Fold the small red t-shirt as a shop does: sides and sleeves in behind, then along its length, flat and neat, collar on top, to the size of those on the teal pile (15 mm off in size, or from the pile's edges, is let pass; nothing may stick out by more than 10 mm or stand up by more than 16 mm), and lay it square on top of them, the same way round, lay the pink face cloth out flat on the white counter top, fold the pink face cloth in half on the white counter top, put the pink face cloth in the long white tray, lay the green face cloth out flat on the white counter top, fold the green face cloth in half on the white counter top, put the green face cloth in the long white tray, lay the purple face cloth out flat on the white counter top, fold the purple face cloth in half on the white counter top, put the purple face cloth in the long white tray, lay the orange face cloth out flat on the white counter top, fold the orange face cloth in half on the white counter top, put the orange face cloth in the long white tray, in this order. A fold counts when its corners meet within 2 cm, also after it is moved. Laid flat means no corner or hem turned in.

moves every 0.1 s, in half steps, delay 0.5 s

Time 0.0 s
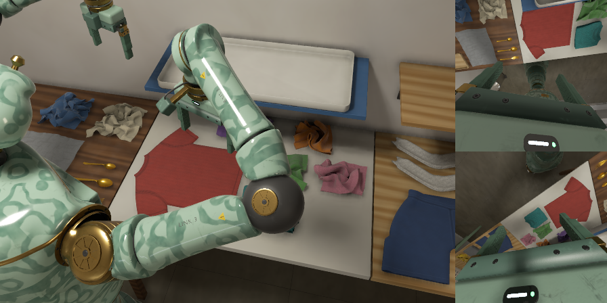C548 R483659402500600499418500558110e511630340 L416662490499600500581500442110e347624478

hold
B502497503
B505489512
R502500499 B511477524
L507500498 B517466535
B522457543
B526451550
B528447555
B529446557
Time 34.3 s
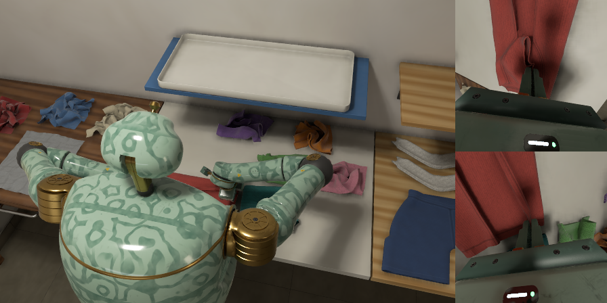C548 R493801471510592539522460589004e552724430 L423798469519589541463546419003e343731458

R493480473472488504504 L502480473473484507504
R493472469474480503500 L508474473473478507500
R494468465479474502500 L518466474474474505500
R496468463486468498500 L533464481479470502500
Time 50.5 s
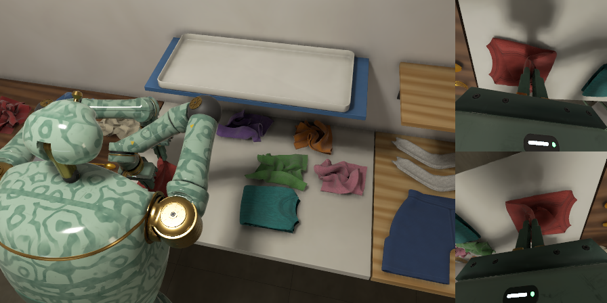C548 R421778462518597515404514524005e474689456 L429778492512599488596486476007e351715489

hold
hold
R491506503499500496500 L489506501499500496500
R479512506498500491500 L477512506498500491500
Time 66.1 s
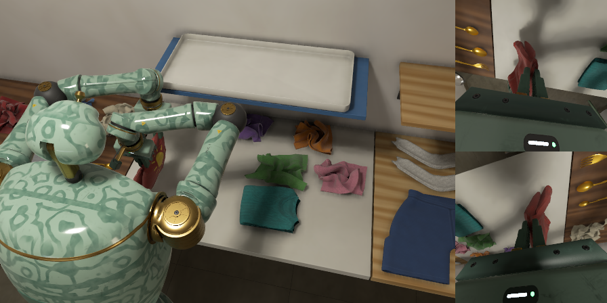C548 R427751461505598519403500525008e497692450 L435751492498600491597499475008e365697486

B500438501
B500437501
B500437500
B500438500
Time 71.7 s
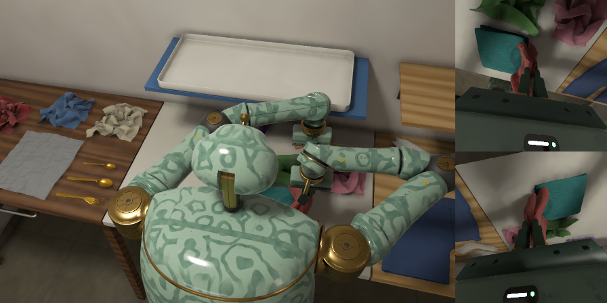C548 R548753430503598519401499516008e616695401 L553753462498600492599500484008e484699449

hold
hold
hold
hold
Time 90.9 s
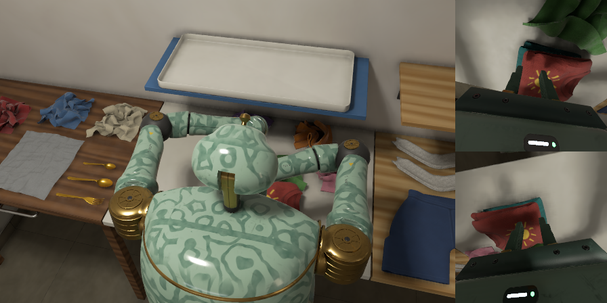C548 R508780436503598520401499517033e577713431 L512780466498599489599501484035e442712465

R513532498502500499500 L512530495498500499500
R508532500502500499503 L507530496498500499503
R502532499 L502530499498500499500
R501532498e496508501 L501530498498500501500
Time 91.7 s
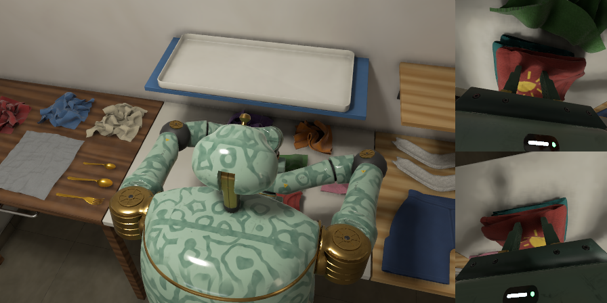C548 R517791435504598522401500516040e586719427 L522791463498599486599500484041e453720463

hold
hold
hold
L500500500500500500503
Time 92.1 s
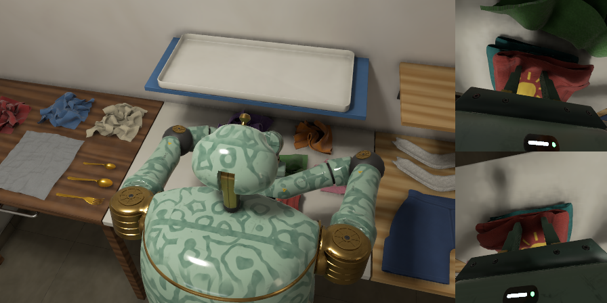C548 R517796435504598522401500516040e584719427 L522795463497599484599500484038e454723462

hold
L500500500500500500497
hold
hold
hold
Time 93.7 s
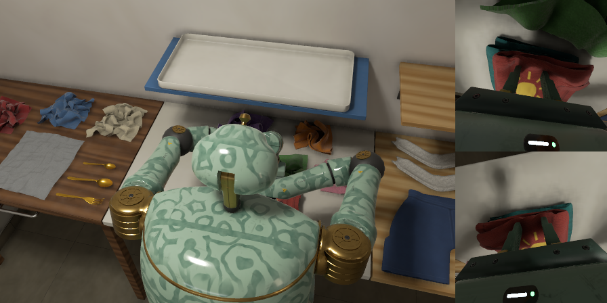C548 R517796435503598522401500516040e584719427 L522795463497599484599500484039e454723462

L498500499500500500503
hold
hold
L500500500500500500497
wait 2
L501500498502500501509
hold
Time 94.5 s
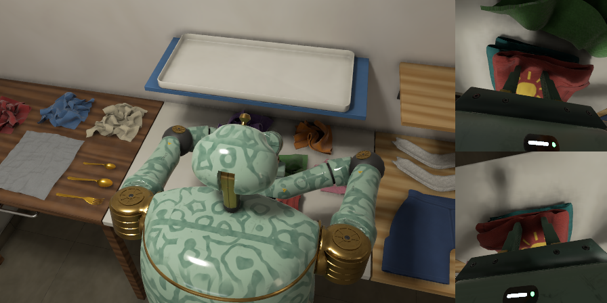C548 R517796435503598522401500516040e584719427 L522795463497599484599500484041e453723462

hold
L500500500
hold
hold
hold
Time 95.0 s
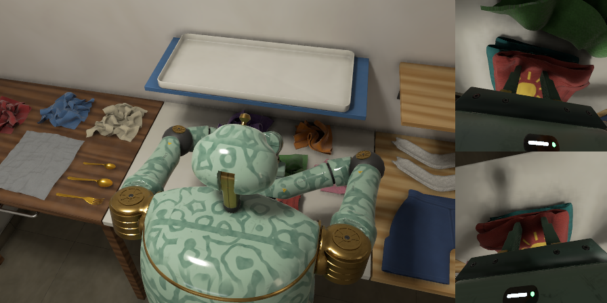C548 R517796435503598522401500516040e584719427 L522795463497599485599501484040e454723462

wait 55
R496500499 L496500499
R494500500 L494500500
R491500502 L491500502
R491500502 L491500502
R491500502 L491500502
R494500500 L491500502
R496500501
L498500499
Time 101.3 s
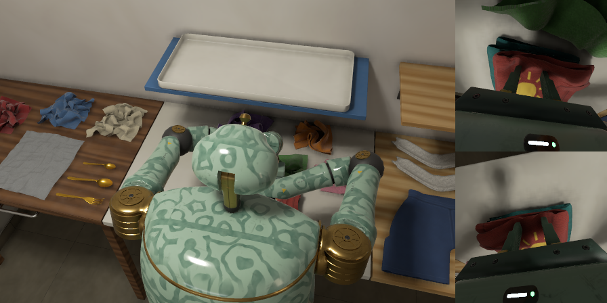C548 R516796435504598522401500517040e583720428 L521795463497599485599501484040e453723462

R498500499
hold
hold
hold
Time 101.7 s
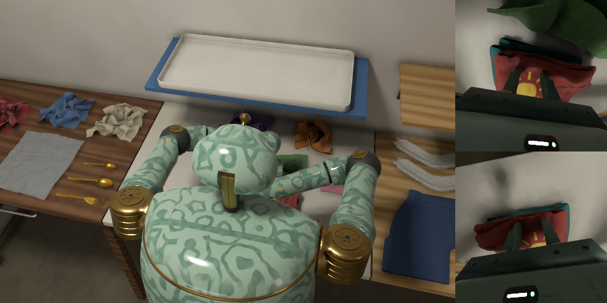C548 R515796435504598522401500516040e582720428 L519795463497599485599501484040e451723462

L498500499
hold
hold
L498502499
hold
L498500499
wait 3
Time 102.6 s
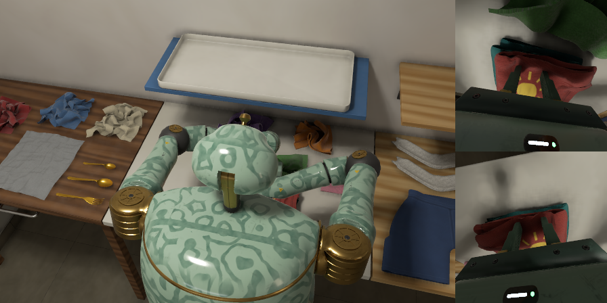C548 R515796436504598522401500516040e582720428 L519795463497599485599501484040e451723462

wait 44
R498486499 L500486500
R496470499 L498470501502500499500
R494460500 L497458503
R488458498 L495456503502500499500
R483456501 L494456505502500499500
R477458501498500499500 L489460507504500499500
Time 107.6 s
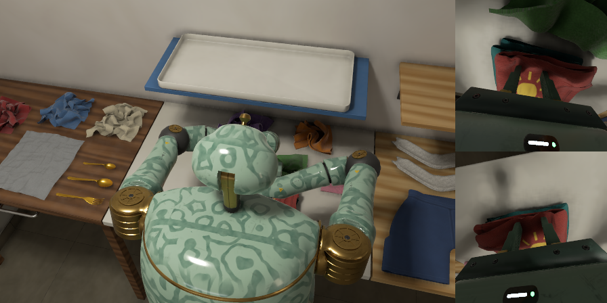C548 R515796436504598522401500517040e582719429 L519795463497599485599501484040e451722463

R472462502 L488464513
R468466501 L486470512502502501500
R470472503 L488476513502500501500
R472480502498500501500 L488480511
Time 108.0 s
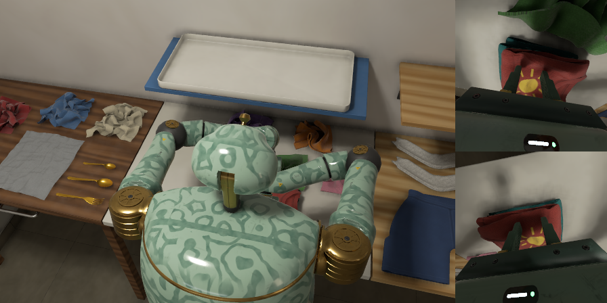C548 R513788436503598522401500517041e580713430 L518787464498599487599500484040e448716464

R483490501 L492488506502500501500
R494496500500500500500
hold
hold
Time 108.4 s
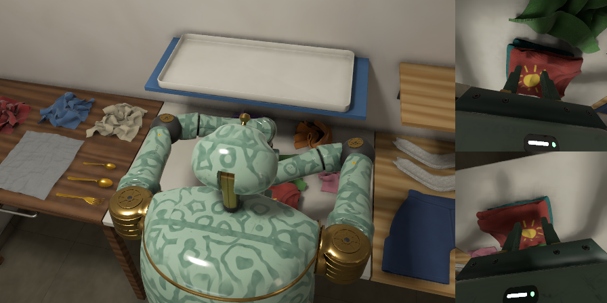C548 R507780436504598521401500516041e575709432 L516780466498599489599500483040e445712465

R518500497500500500497e521508494
R536502492498500501500
R550504488496500501496
R553506484496500501493
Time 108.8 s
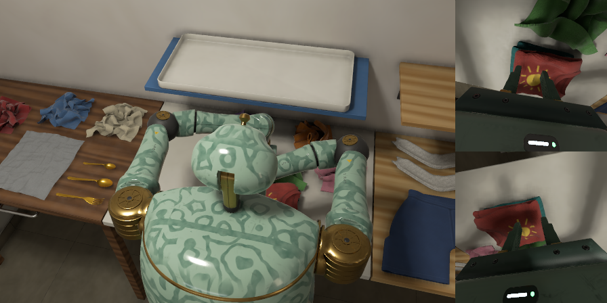C548 R504778437504598520401500517041e573709433 L514778468498599490599500484040e445711465

R554508481496500501500
R557510477496500501495 L499500498500500500497
R558512474496500501500 L492502485
R557514471496500499496 L486506471
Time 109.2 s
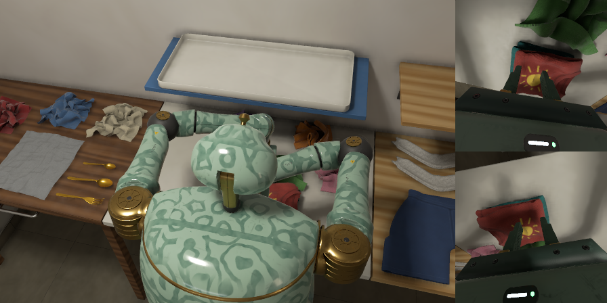C548 R509778436503598519401500516034e580710431 L514778468498599490599501484040e445711465

R551518469496500499500 L480510463500500500494
R545520470496500499500 L480516463500500500488
R540524472 L483522468
R533528474e531522474 L487528475500500500497
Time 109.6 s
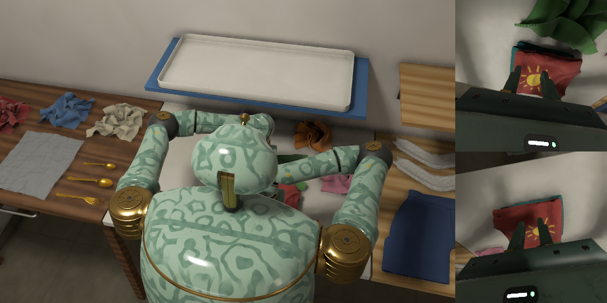C548 R521780432502599516401499516026e592710425 L514778467498599490599500484037e444711465

R525530478 L489532480
R518532482 L493536483
R510532488 L495538490
R505534491 L497538495
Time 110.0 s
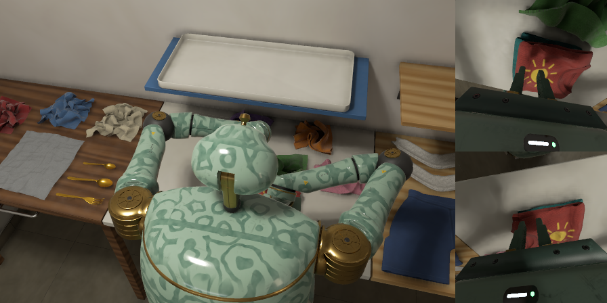C548 R531784426502599514401500516022e601711419 L510781460498599490599500484025e440712466

R499532496 L499536498
R496530499 L501530498
R496518505 L499518498
R499506510
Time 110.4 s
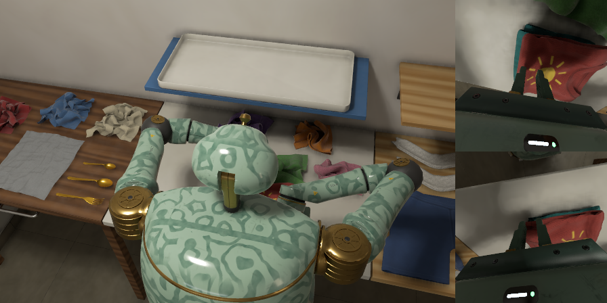C548 R536791422502599514401500516022e604716415 L508788456498599490599500484022e439717465

R502500513
R504498516
R504498516
R502496513500500500497
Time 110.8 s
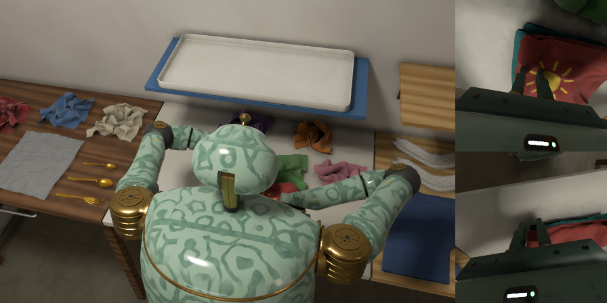C548 R536798421503599514401500516022e603720415 L508795456498599490599500484022e440721464

R501494511
R502494509
R500496506
hold
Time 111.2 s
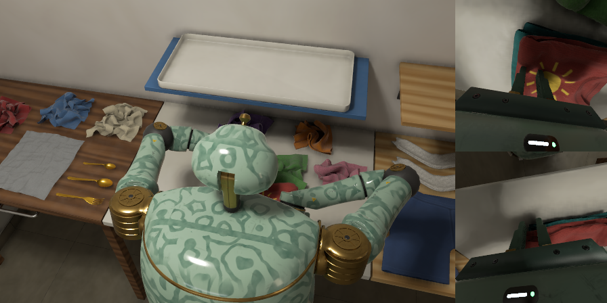C548 R536798424502599514401500516022e604719415 L508795456498599490599500484022e439721464

hold
hold
hold
hold
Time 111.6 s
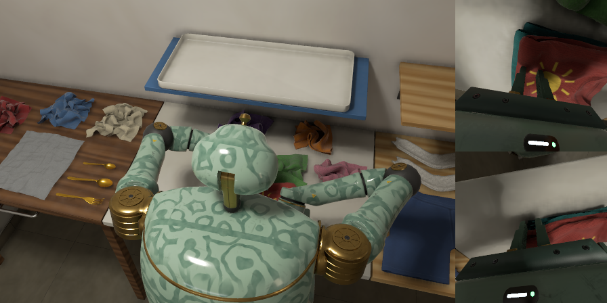C548 R537797426502599513401500516019e604718415 L508795456498599490599500484022e439721464

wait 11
R500488494
R500476487500502500504 L500496500
R500470487499508502500 L500486500
R500470492499516504504 L500472500
R501468496498522506500 L500462500e495484503
R505466497498526506504 L498458501500502500509e493480504
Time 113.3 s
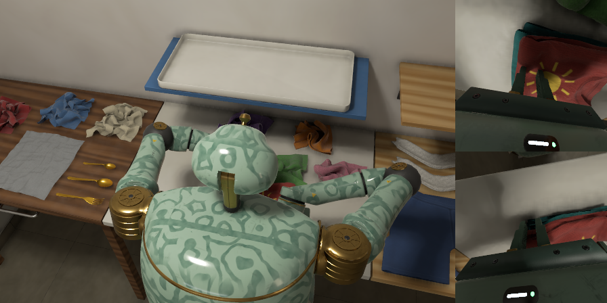C548 R537796426502599514401500516019e604718415 L508795456498599490599500484022e439721464

R508464500498528506500 L497458503503516497500
R513464504498530508504 L496458505504530495508
R519464508498532508500 L494460507506536493500
R522464511496532507500 L491462508506538493500
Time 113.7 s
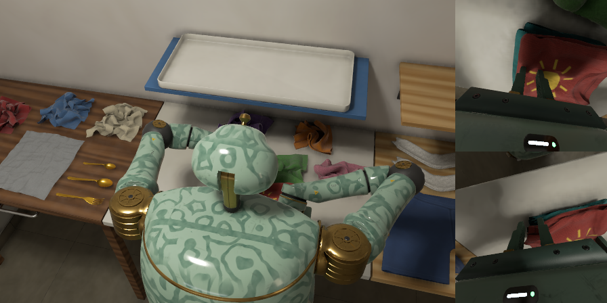C548 R537790425501599513403498526027e606715414 L508791456498599490599500484022e439718465

R525466516496532507500 L491466510506538493500
R525470520498532506500 L490470512506538495500
R529476523498530506500 L490474512506538495500
R529478523498528506500 L490478512504538493500
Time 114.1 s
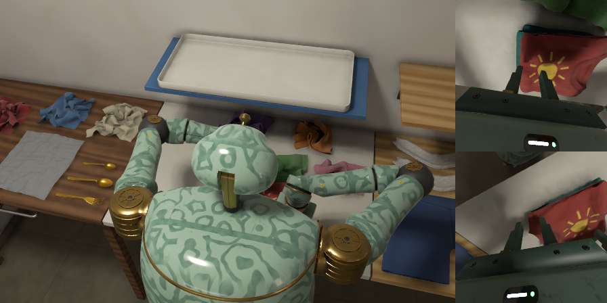C548 R540782425499599511412494546035e611713409 L507782457500600493594498467035e436714466

R529482521498524506500 L490484512504538493500
R525486520499520504500 L491488510506534493500
R515492513499512502500 L494494507505522497500
hold
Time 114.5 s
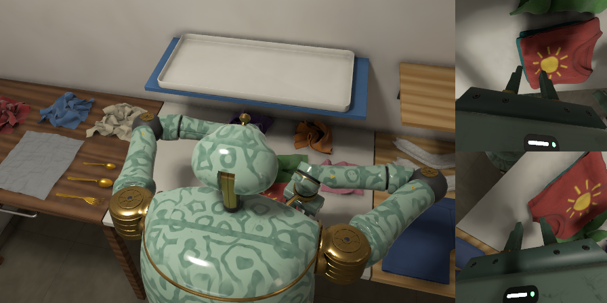C548 R545776430497600509425491565035e616711404 L505776459503600496581496442035e432712466

hold
hold
hold
hold
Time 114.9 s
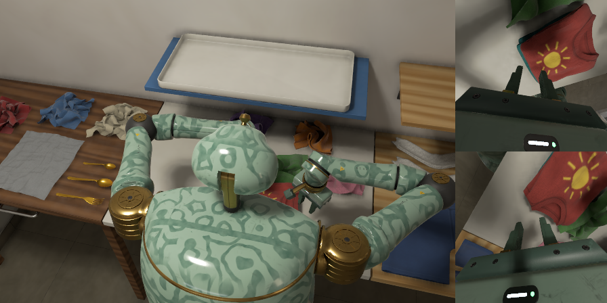C548 R550773434495600509435490576035e619710399 L504773461507600499565495424035e428713465

R498498499
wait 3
R495504503499508502509 L499504496500508500510
R489508509496518505520 L500508494500518500522
R485512514496524507500 L500512492501524502500
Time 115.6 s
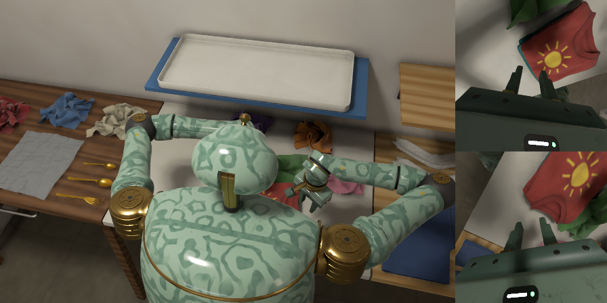C548 R550773434495600509435490576035e618710400 L504773461506600499565495424035e428713465

R485512516496526507514 L500514492501526502515
R483514516496528507500 L499518489501530502500
R482514520495532509514 L497518489501532502516
R481516521495534509500 L497518489501534502500
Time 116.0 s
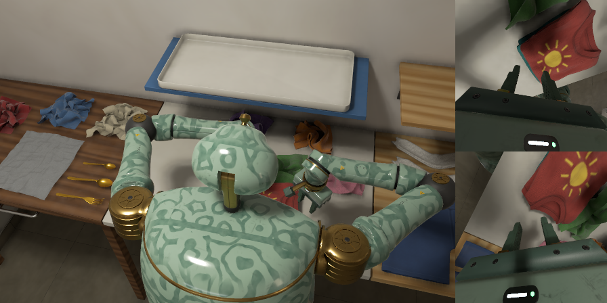C548 R549774435494600508440490580055e618711400 L504774461506600498560495420057e428714465

R481518521495534509509 L499518489501534502510e504526495
R479518521495536509500 L500520487504536501500e504526495
R479518521495536511500 L500520487504534501500e506522495
R480516519495534509500 L500518487501534502500
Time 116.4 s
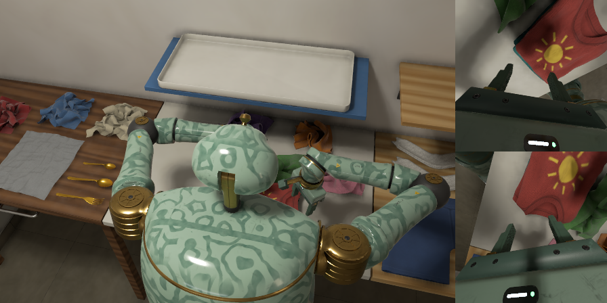C548 R545777439490599506459491591083e615715403 L504778459504600498542496409088e429717465

R482516520495532509500 L499518489501532502500
R482514518495530509500 L499518489501530502500
R485514516498528508500 L499516489501528502500
R485512514498526506500 L498514491501526502500
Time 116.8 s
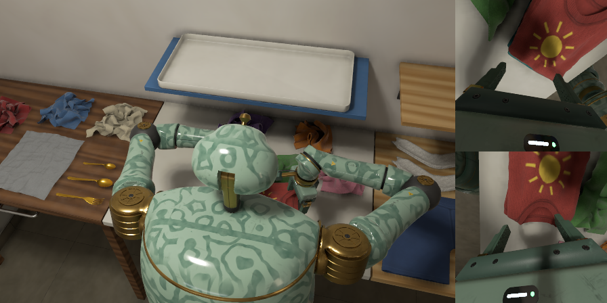C548 R541781443485599504484493598092e613721405 L503782456503600499518498402098e430721464

R488512513498520506500 L498512493502520501500
R491518508499512504500 L499518496502512501500
R498526501 L501528498
R500534500 L500536500
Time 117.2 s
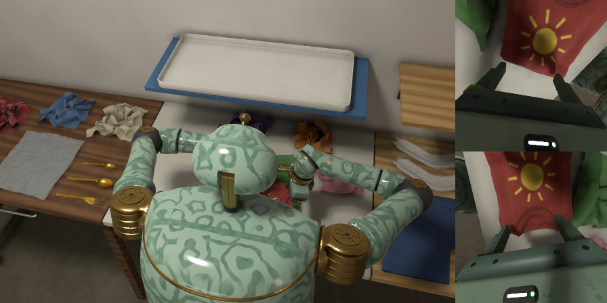C548 R537784447480598505507496600092e610725406 L503786454500600499495499400098e431725463

R500540500 L500540500
R499540498 L499538498
R499532498 L498530499
R500518500 L500518500
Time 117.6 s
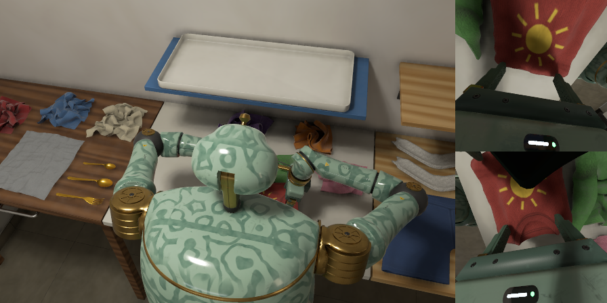C548 R536788449478597506517498599092e609729406 L503790454500600500485500401098e432728463

hold
hold
hold
R501502498
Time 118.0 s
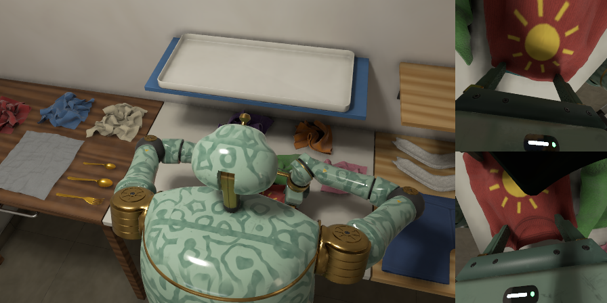C548 R535796449478597506517498599091e607733406 L503797453500600500485500401098e432733461

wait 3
R501490498 L499492498
R501476498 L499478498
R500464500 L500466500
R500460500 L500460500
R496464499499500502500 L501462498
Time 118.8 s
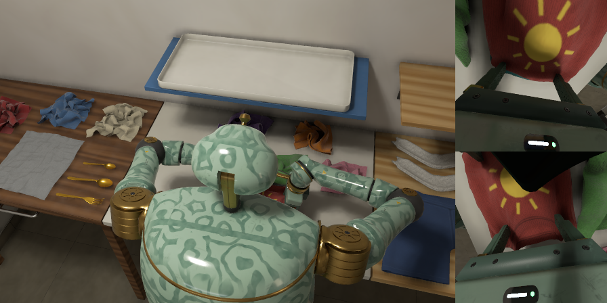C548 R535797449478597506517498599091e607733406 L503798454500600500485500401098e432733461

R492470500501500504460 L501470498500500500460
R490482499501500504460 L500482500500500500460
R490492499501500504460e499510498 L500492500500500500460
R492502498501500502481 L500500500500500500476
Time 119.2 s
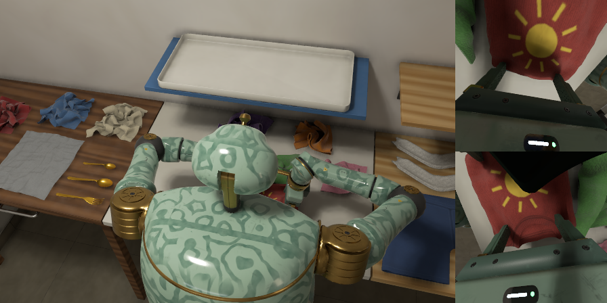C548 R536791449478597506517498599092e608730406 L503792454500600500485500401098e432729462

R496508499 L500506500
R500512500500500500500 L498514499
R500518500 L499520498
R501528498 L499528498
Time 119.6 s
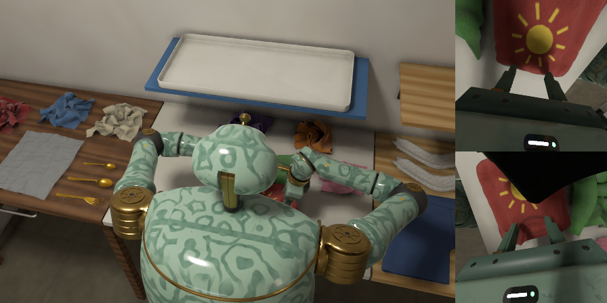C548 R534787449475597506517498599044e609730406 L503788454500600500485500401040e432726463

R500536500 L500534500
R500534500 L500534500e501530490
R500526500 L500526500
R500514500 L499514498
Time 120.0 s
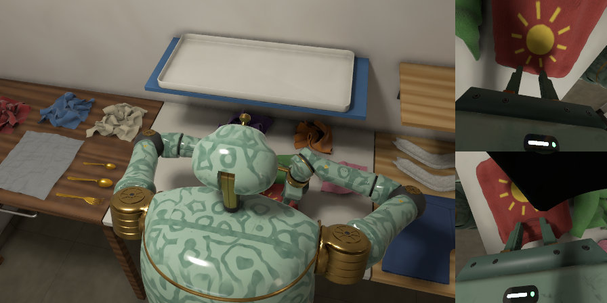C548 R534789449475597506517498599034e608731406 L503791453500600500485500401034e432728463

R501502498 L498502499
R502484499 L500486500499502498500
R504466499499504498500 L502468501499504496500
R506454500497504495500 L502454501500506494500
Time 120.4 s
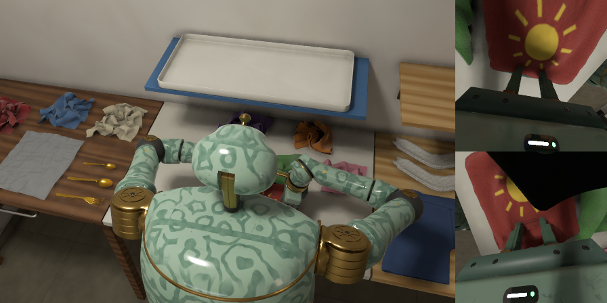C548 R533796449475597506517498599034e607735405 L503797454500600500485500401034e432733461

R509450498497504495500 L503448503498506493500
R517452499497506495500 L507450506498506491500
R523456501497506495500 L510452509498506491500
R529462500497506495500 L512460510498508491500
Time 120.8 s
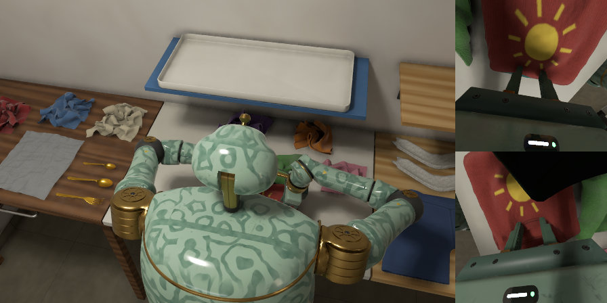C548 R534793449476597506518498598034e608733405 L504795454502600500484500401034e431732461

R532468499497506495500 L513466512498506491500
R534478500497504495500 L514474510498506493500
R529484500 L512480510497504495500
R518492501499502498500 L508488507
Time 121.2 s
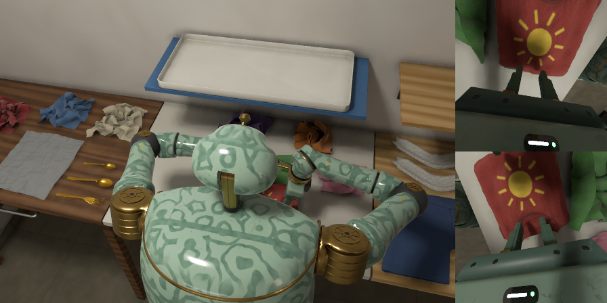C548 R537783449479598505521499598034e610727406 L505784455508600499480500402034e428727463

R506496500 L503496503501500498500
hold
hold
hold
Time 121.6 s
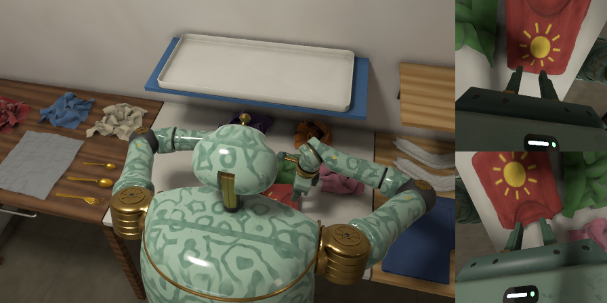C548 R544778449482598504524500597034e613723404 L508779457513599497475500403034e428725463

B500495500
B500485500
B500473500
B500463500
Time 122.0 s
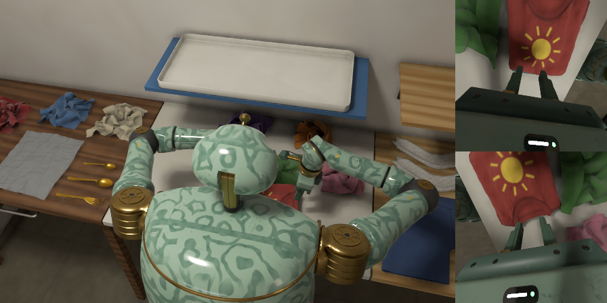C548 R545778449483598504525500597034e613722404 L508778458513599497475500403034e428724463

B500455500
L501498498 B500450500
B500445500
B500443500
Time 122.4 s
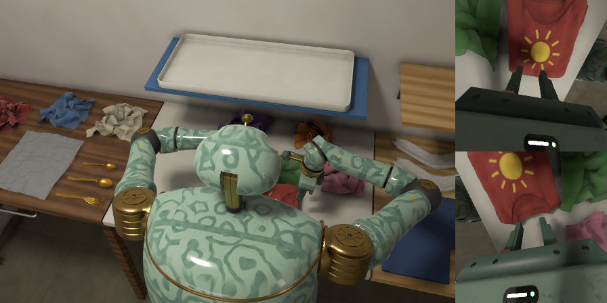C548 R550778448484599504525500597034e618722403 L513778457514599497475500403034e433725462

B500443500
B500447500
B500452501
B500459500
